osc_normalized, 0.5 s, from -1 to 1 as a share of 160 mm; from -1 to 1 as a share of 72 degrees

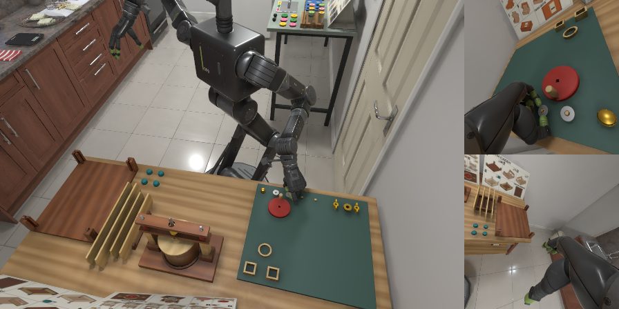R 270 -319 437, 0 0 -100, 100 0 0, 96, tips 15 -12 123, 21 106 124, 4 106 125, -13 107 122, -28 104 102. L 91 490 14, 0 0 -100, -38 -93 0, 11, tips 17 -27 106, 18 -63 107, 6 -43 69, -10 -40 61, -21 -39 56. Base. Camera 696 861 1042, -42 -52 -74, -74 67 -4

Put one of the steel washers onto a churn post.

[0.001, 0.003, 0.000, 0.000, 0.000, 0.000, -1.00, 0.000, 0.000, 0.000, 0.000, 0.000, 0.000, 0.000, 0.000, 0.000, 0.000, 0.000, 0.000, 0.000, 0.000, 0.000, 0.029, 0.041, 0.249, 0.000, 0.003, -0.003, 0.83, 0.000, 0.000, 0.000, 0.000, 0.000, 0.000, 0.000, -0.004, -0.023, 0.000, 0.001, -0.011, -0.004, -0.001, -0.009, 0.000, 0.000, 0.000]
